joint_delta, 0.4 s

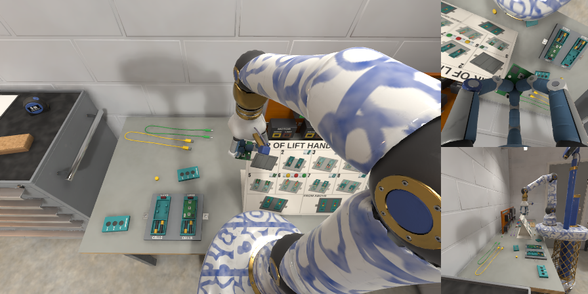R joints -12 -5 5 124 0 62 -63, 352 85 304, 0 -2 -100, 18 98 -2, 7, tips 0 -11 132, 10 6 133, -10 6 133. Torso joints 580. Base. Camera 12 151 794, 58 0 -82, 0 -100 0

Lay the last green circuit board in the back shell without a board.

R446522564500509475583493t500504497i493496495m508496494 B500500500
